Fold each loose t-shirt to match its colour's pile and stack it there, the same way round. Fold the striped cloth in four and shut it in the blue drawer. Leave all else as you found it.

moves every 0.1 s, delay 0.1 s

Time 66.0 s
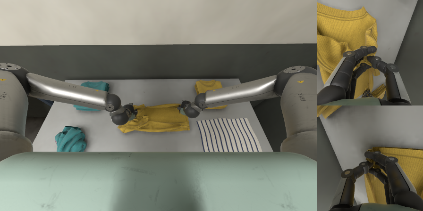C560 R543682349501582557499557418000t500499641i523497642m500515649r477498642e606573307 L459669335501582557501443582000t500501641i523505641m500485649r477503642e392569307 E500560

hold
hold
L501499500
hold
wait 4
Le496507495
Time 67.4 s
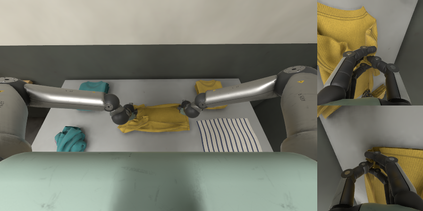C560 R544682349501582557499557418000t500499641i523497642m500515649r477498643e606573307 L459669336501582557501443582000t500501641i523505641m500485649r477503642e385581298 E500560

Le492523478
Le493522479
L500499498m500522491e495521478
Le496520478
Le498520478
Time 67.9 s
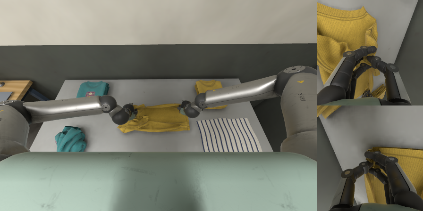C560 R544682349501582557499557418000t500499641i523497642m500515649r477498643e606573307 L459669336500583557501443583000t500500641i523505641m500485649r477503642e381594286 E500560

Le499520478
Le500519478
L501499499e501519478
Le503519479
Le504518479
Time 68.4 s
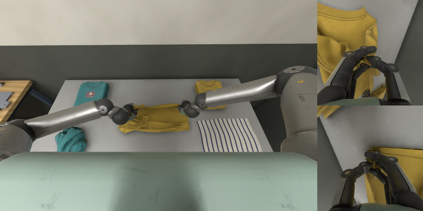C560 R544682349501582557499557418000t500499641i523497642m500515649r477498643e606573307 L459669336501583556501444583000t500500641i523505641m500485649r477503642e381605274 E500560

Le504517477
Le505516478
Le506515480
Le506514480
Le507513480
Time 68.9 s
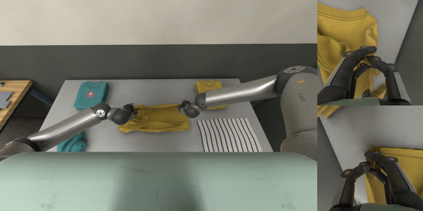C560 R544682349501582557499557418000t500499641i523497642m500515649r477498643e606573307 L459669336501582557500443582000t500500641i523505641m500485649r477503642e383614261 E500560

Le507511480
Le507510481
Le507509483
Le508509484
Le508509486
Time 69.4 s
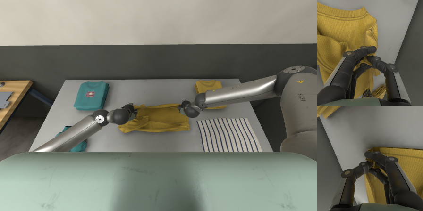C560 R544682349501582557499557418000t500499641i523497642m500515649r477498643e606573307 L459669336501583556500444583000t500500641i523505641m500485649r477503642e387621250 E500560

Le508508487
R501499499 L502499498
R501499498502500500500e503503497 L502501496502500500500e487487511
R501500497503500500500e505506495 L502503495504501500500e476475525
R501500496504500500500e506506494 L501506493505501500500e475469533
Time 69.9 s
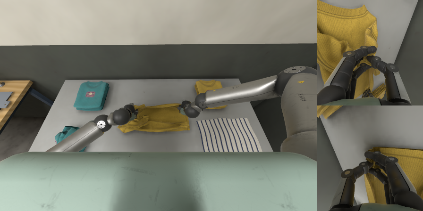C560 R544682349501581558499558419000t500499641i523497642m500515649r477498643e607575306 L460670335501581558501442581000t500500641i523505641m500485649r477503642e384617252 E500560

R501500496505500501500e506505495 L499508492505500500500e481471534
R501500495505500501500e504504495 L499510490505499500500e490476534
R502501494505500500500e503504496 L498511488505499500500e498484531
R503500494505500500500e501502498 L497512488505499500500e503491525
R503500494505500500500e500501500 L497512489505500500500e507498518
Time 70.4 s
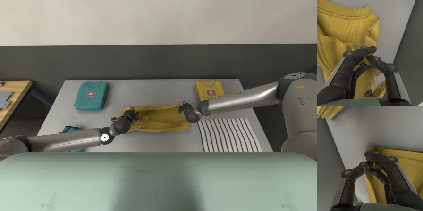C560 R544683347501576564499564424000t500499641i523497642m500515649r477498643e609577304 L460675331501576565501435576000t500500641i523505641m500485649r477504642e379606269 E500560

R502501494505500500500e498501501 L498511490504500500500e509503512
R502501493504500500500e496501503 L498510491503499501500e509507507
R502501494504500500500e496500503 L499509493503499501500
R501501496e496502502 L500507494503500500500
R501501497502500500500e498501501
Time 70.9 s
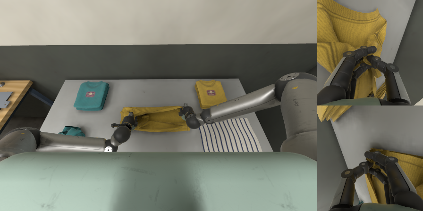C560 R545683344501571570499570429000t500499641i523497642m500515649r477498643e608577305 L459680327500571570501430571000t500500641i523505641m500485649r477504642e383608272 E500560

L500500498
R501499499
hold
hold
hold
R500500497 L500500498
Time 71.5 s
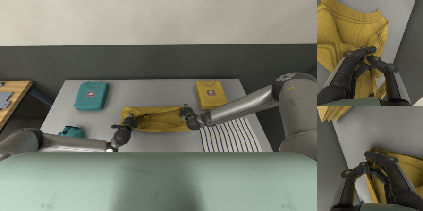C560 R546684344501570571499571430000t500499641i523497642m500515649r477498643e607577305 L459681327501571571501429571000t500500641i523505641m500485649r477504642e384609272 E500560

R500500495e503503497 L500501497
R500501494e505505495
R501501494500500500500e505504495 L500500497
R500500495e504505495 L500500497
R500500495i500499500e504504495 L500500497
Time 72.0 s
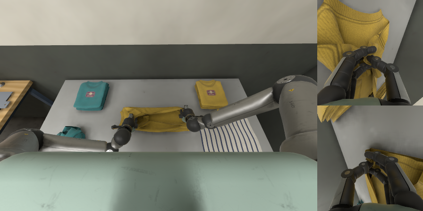C560 R545684342501571571499571429000t500499641i523497642m500515649r477498643e609580303 L459682326501571571501429571000t500500641i523505641m500485649r477504642e384609272 E500560

R500500496t500509495i500502501m500482493r500501500e504503496 L500499497t500492495i500497502m500518493r500498501
R500499496t500499501i500508504m500488496r500506503e504503496 L500499497t500501501i500491504m500512496r500493503
R500499496500499500500t500489503i500514504m500496497r500513503e504504495 Lt500512503i500484505m500504497r500486504
R500499497t500491503i500510503m500493497r500509503e504504495 L500499498t500510504i500490504m500507498r500490504
R500499497t500487503i500509502m500497497r500509502e503504496 L500499497t500513503i500491502m500504497r500488502
